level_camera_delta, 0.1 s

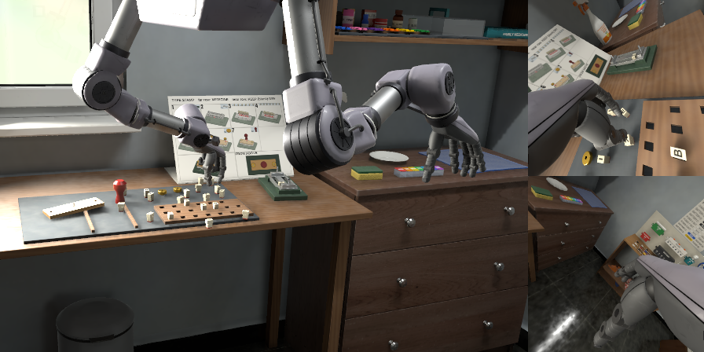R 400 341 1218, 0 100 0, 78 0 62, 96, tips 15 -12 123, 26 105 124, 5 106 125, -16 106 122, -40 102 103. L -120 539 1707, 0 100 0, -49 0 -87, 13, tips 15 -27 124, 22 -66 125, 5 -44 74, -11 -40 66, -27 -38 59. Base. Camera 1413, 2 29 96, 100 -6 0

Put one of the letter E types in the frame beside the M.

R500500500500500500500 L446508470500484500501t500500500i500501500m500500499r500500500l500500500
